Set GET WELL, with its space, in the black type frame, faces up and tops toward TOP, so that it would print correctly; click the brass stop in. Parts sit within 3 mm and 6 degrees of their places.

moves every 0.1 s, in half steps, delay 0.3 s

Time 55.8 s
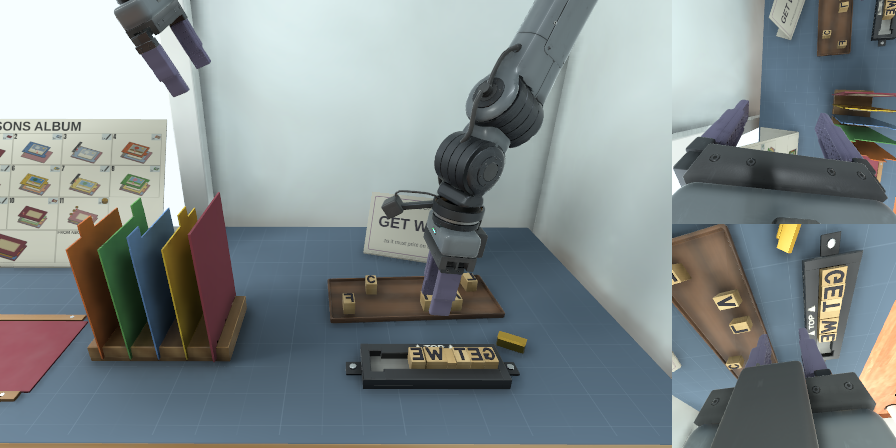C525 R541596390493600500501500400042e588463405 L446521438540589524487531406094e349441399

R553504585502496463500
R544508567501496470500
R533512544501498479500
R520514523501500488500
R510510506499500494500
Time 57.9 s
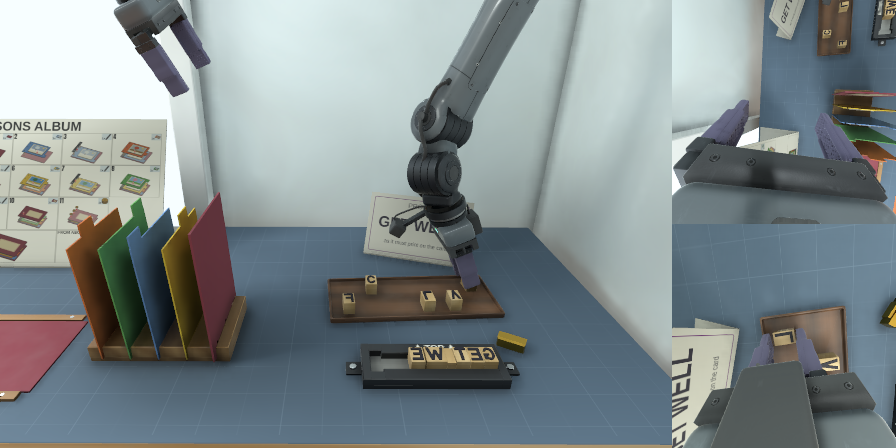C525 R564606420537593503507500400035e573472416 L446521438540589524487531406094e349441399

R500500500500500500491
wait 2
R500480500
R497458495
R484446477500502500500
R463444452
R444464432500504500500
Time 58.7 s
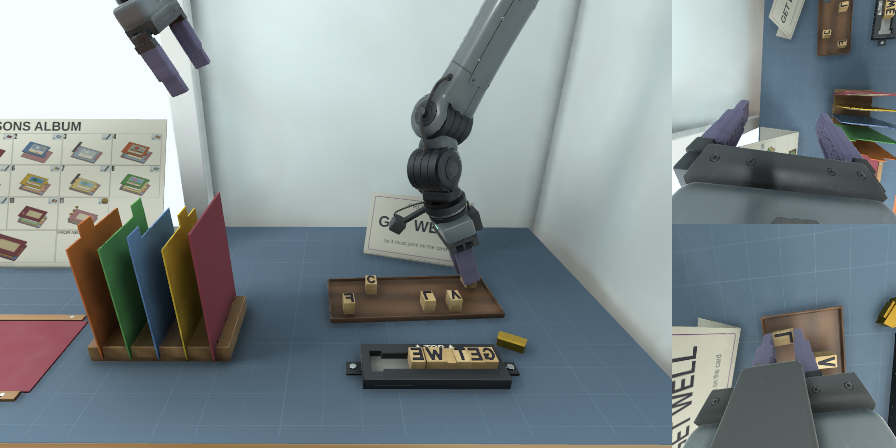C525 R563603420537593503507500400029e574471416 L446521438540589524487531406094e349441399

R436486420
R429498415500504500500
R431502414500506500500
R433502415500506500500
R433502415499504498500
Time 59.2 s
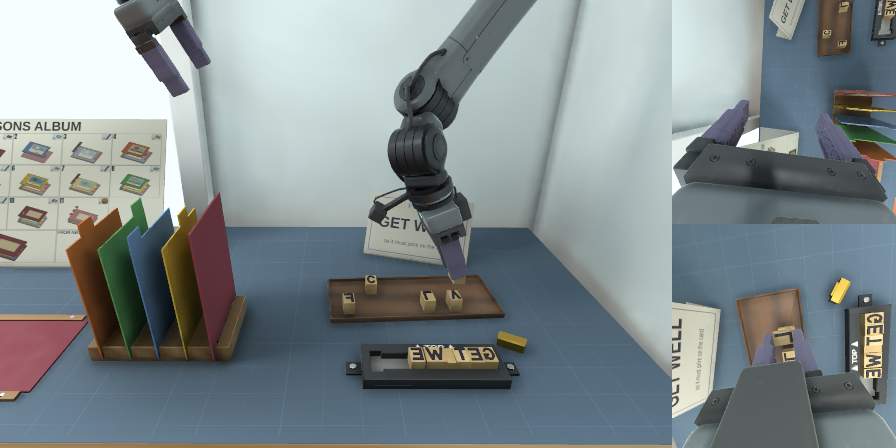C525 R551593404537593502504500400029e577468414 L446521438540589524487531406094e349441399

R433504415499504498500
R435506418500504500500
R445512429500504500500
R455518446
R471520468500502500500
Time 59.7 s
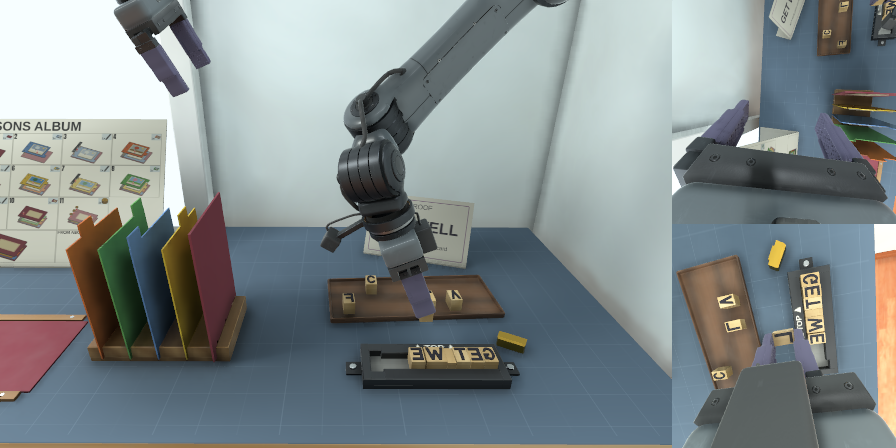C525 R532594380538593500499500400029e567482407 L446521438540589524487531406094e349441399

R488520484
R497512495
hold
hold
hold
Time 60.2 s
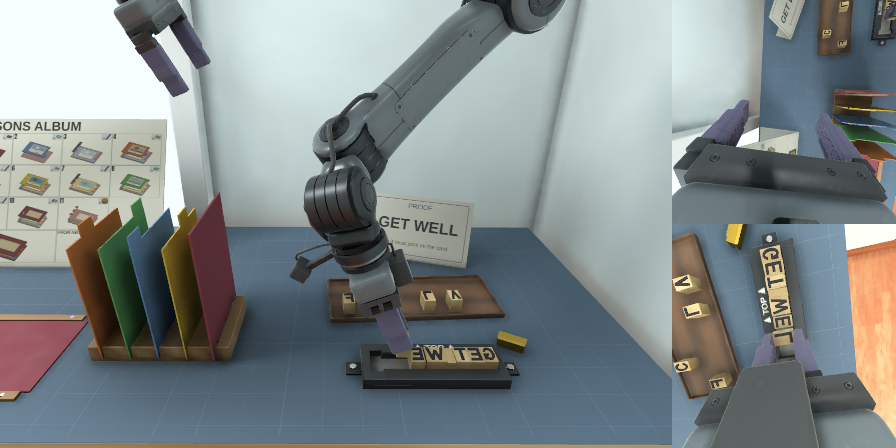C525 R524599369538593499497500400029e558490400 L446521438540589524487531406094e349441399

hold
R500512500
R502522499
R502522499
R502520499
R503516501
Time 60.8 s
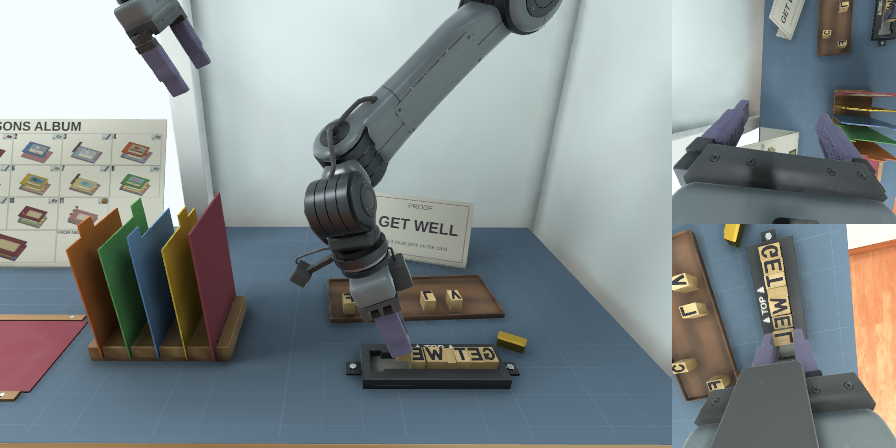C525 R524601369538593499497500400029e556490400 L446521438540589524487531406094e349441399

R504514500
hold
hold
hold
R500500500500500500513
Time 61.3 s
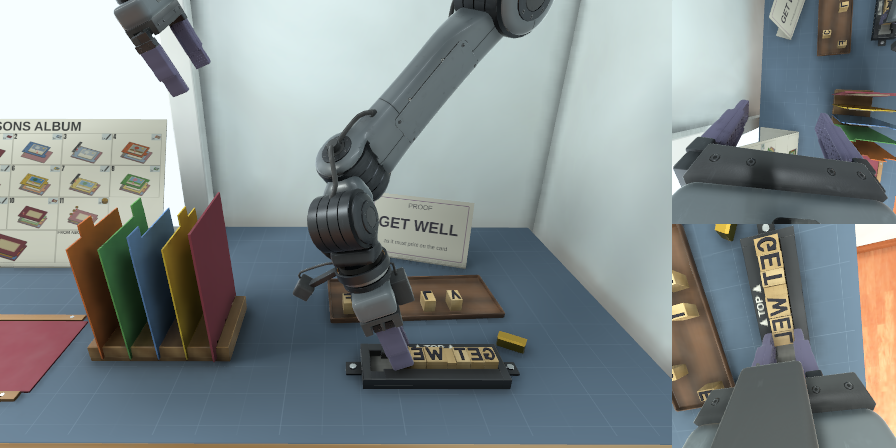C525 R525605369538593499497500400029e554491401 L446521438540589524487531406094e349441399

hold
hold
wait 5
R500482500
R501464502500506500500
R512458510500534500500
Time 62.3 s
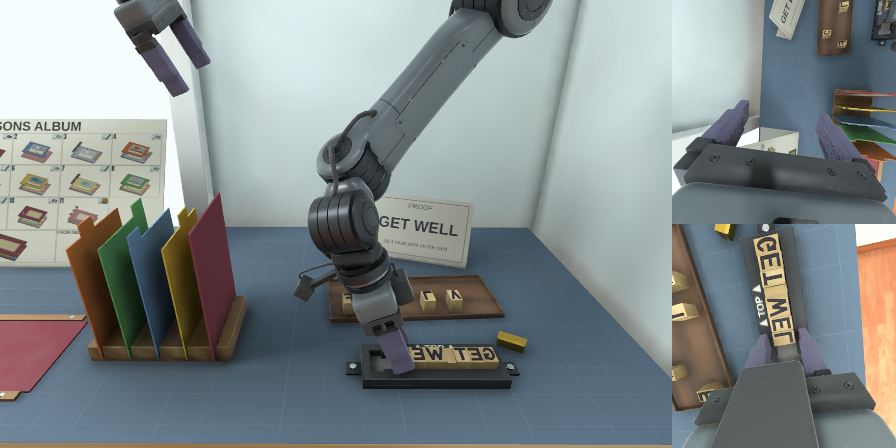C525 R525605369538593499497500400042e554491401 L446521438540589524487531406094e349441399

R520464519498562501500
R526478525500576500500e562476476
R524490526500582500500e553478476
R521498525500582500500
R521500530500582500500
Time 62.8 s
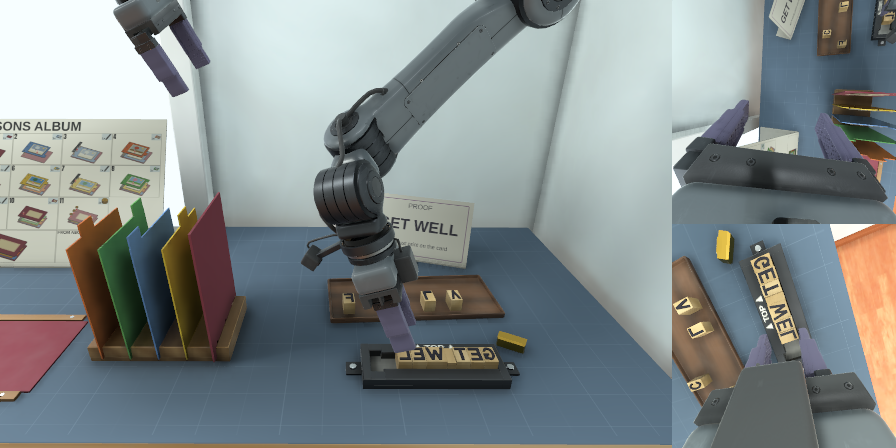C525 R527597371536593490473499404042e564487399 L446521438540589524487531406094e349441399

R520500530498582501500
R519500529498582501500
R518500531500582500500
R518500531500582500500
R519500533500582500500
